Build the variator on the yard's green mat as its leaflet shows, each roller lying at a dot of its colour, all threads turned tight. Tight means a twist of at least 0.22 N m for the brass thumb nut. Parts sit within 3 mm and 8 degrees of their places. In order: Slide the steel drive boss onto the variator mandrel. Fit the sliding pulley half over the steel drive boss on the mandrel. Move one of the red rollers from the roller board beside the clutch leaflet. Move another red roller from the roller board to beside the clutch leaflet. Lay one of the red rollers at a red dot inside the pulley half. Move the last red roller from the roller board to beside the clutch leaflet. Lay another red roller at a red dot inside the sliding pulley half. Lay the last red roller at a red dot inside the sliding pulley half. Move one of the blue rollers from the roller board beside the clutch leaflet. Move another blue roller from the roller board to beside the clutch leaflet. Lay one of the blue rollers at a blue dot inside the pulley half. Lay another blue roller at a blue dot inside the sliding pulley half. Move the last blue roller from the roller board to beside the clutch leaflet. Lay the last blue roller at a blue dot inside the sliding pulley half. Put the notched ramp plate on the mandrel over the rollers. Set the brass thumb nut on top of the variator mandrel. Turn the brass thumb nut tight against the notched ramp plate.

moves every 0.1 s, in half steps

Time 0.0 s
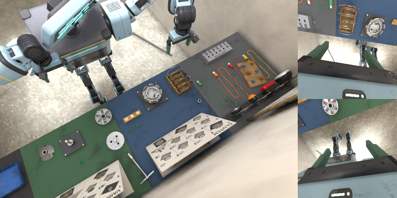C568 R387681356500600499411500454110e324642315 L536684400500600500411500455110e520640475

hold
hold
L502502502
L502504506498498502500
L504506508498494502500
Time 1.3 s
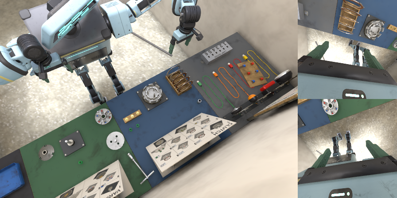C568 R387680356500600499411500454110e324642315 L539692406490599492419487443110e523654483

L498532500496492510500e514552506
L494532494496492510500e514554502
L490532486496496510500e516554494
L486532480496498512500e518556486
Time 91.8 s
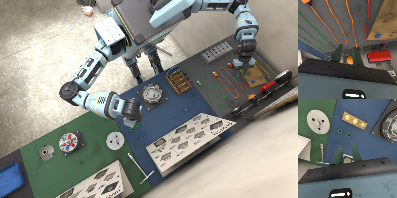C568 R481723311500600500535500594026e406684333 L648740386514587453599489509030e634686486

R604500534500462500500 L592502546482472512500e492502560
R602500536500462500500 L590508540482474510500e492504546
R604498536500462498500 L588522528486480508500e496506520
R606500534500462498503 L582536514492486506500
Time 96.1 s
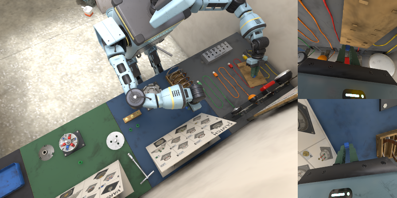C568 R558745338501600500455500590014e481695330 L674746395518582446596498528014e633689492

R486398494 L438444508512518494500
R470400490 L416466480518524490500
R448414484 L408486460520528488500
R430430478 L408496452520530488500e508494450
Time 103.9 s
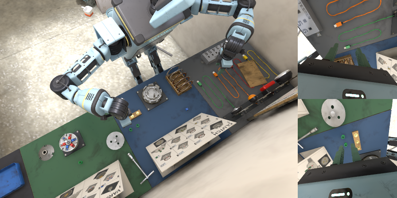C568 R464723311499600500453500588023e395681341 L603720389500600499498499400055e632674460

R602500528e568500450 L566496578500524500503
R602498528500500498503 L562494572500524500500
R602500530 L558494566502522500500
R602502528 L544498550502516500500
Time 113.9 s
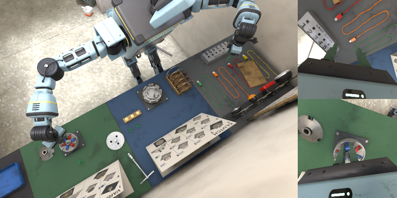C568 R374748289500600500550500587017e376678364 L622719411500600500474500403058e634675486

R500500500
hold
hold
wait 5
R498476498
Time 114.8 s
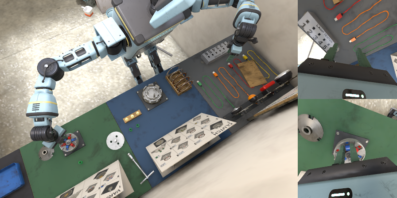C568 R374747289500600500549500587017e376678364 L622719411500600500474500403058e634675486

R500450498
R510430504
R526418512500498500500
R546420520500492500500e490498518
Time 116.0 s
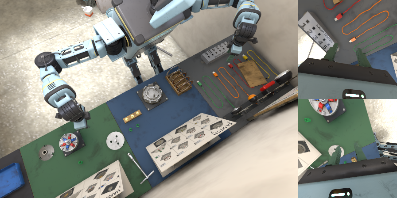C568 R417721309500600499468501595041e372677371 L622719411500600500474500403058e634675486

R598496544502432498505
R598496544502432498500
R598496544502432498506
R598496544500432500500
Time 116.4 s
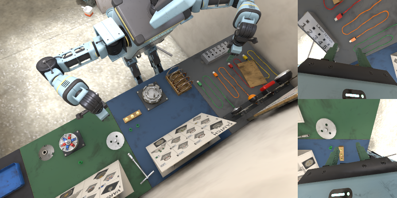C568 R438720319500600500425500566052e376677364 L622719411500600500474500403058e634675486

R598496544500434500505
R594496544502436498500
R584496538502442498500
R564496530500456500500
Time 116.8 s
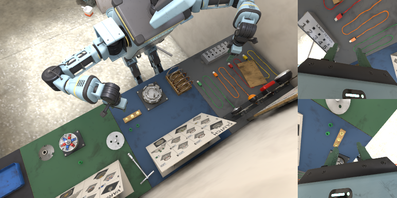C568 R457719328500600500403500525057e384679352 L622719411500600500474500403058e634675486

R542498520500472500503
R524498512502482498500
R514500506502490498500
R508500502500496500500
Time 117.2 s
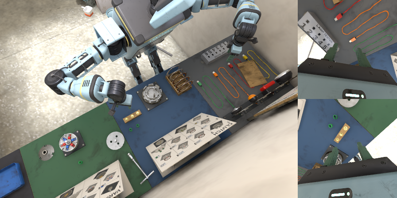C568 R462719330500600500401500513060e389679347 L622719411500600500474500403058e634675486

hold
R500500500500500500500
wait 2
B500499500
B499496500
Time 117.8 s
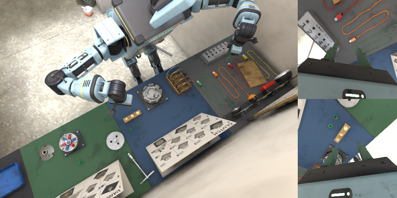C568 R462719330500600500401500513060e389679347 L622719411500600500474500403058e634676485

B499494500
B498491501
B498489501
B497487501
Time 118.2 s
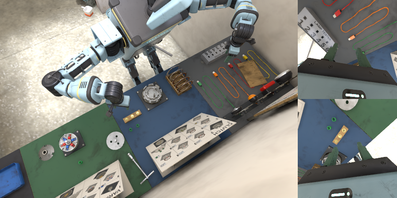C568 R459719328500600500401500513060e386679345 L618719410500600500475500403058e631676484

B497484500
B496482501
B496480501
B496478501
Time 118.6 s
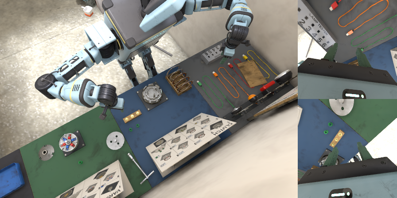C568 R451719325500600500401500512060e378679341 L610719407500600500475500403058e623676482

B495475501
B495474502
R498500500 B494472502
B494470501
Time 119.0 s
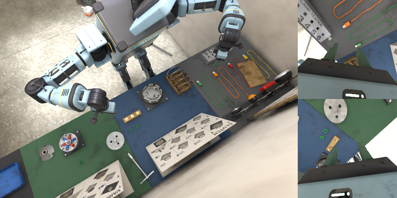C568 R440719320500600500401500512060e368679336 L599719402500600500475500403058e612676477

B494468501
B494467502
B493466502
B493466502
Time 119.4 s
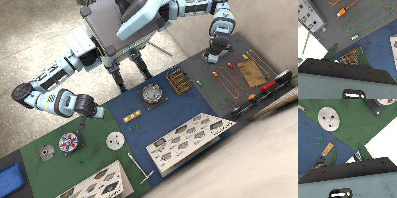C568 R427719313500600500401500511060e355679330 L585719397500600500476500403058e599676472

B493464502
B493463502
B492461502
B492461502
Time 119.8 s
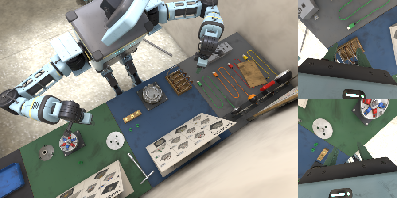C568 R412719306500600500401500511060e341679322 L570719390500600500476500403058e583676466

B492461502
B492461502
B492461502
B492461502
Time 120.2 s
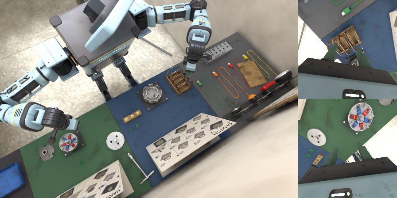C568 R397719298500600500401500510060e325679314 L554719384500600500477500403058e567676459

B492461502
B493461502
B493462502
B492463502
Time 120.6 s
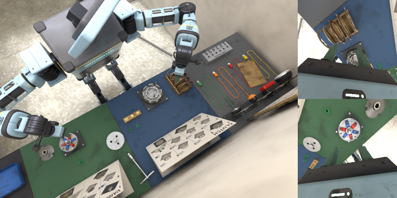C568 R382719290500600500400500509060e310679305 L539719377500600500478500403058e551676452

B492464502
B493465502
B494465502
B494466501
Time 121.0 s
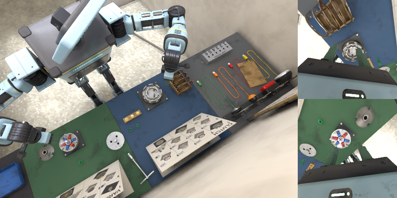C568 R370719284500600500400500509060e296679298 L526719372500600500478500402058e536676446

B493468501
B494470502
B494472502
B495473501
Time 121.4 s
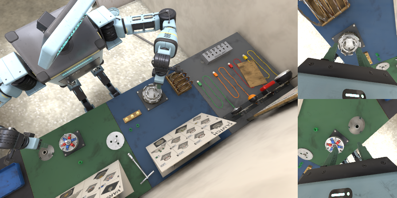C568 R357719277500600500400500508060e284679291 L513719366500600500479500402058e523676441

B495475501
B495477501
B496480501
B497482501
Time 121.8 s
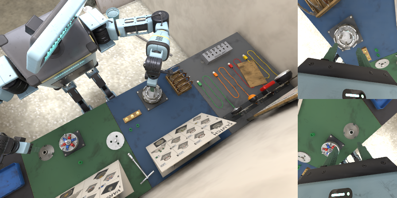C568 R348719273500600500400500508060e275679287 L503719361500600500479500402058e514676437

B497484501
B497486501
B497488501
B498490500
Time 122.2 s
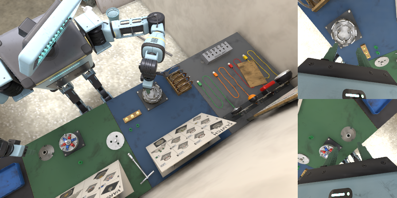C568 R343719270500600500400500508060e269679283 L498719359500600500479500402058e508676434

B499493500
B499496500
hold
hold
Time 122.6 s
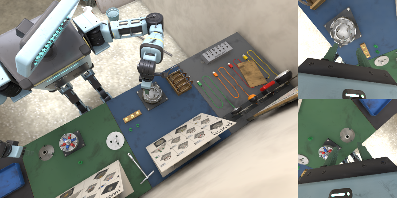C568 R341719269500600500400500508060e267679282 L497719358500600500479500402058e506676433

hold
hold
hold
hold
hold
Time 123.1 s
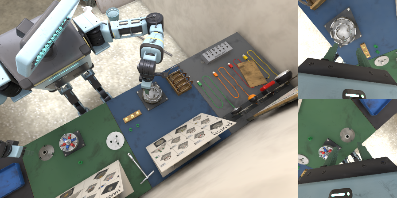C568 R342719269500600500400500508060e268679282 L497719358500600500479500402058e506676433

R502516504
R504536508500502500497
R504556512
R506570514500502500500
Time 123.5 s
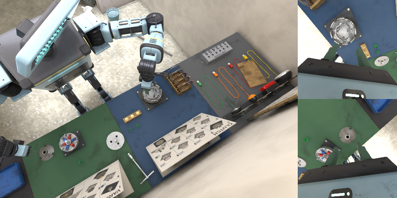C568 R342726271500600500400500509057e267680283 L497719358500600500479500402058e506676433

R506580516500504500500
R508582518498504500497
R506570516
R504556512500502500500
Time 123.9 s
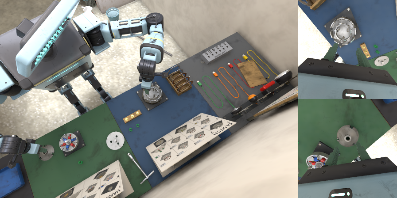C568 R344744275500600500401500511054e268684282 L497719358500600500479500402058e506676433

R504538508
R504522504
R502510502
hold
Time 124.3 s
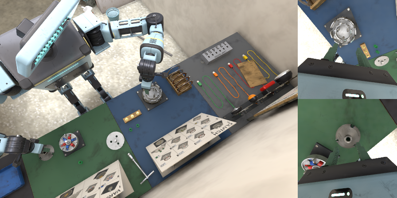C568 R345749276500600500401500512054e269685282 L497719358500600500479500402058e506676433

R498500500
hold
R500500500
hold
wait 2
